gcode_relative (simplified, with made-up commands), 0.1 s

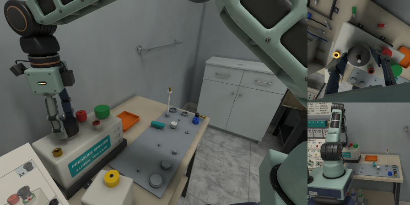R 638 132 949, 0 -1 -100, 67 -74 1, 73. Base. Camera 224 315 1232, 44 -76 -47, -86 -51 3

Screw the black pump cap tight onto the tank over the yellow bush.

G91 G1 X0.0 Y-0.1 Z-0.4 A0.0 B0.0 C12.1 S72.6
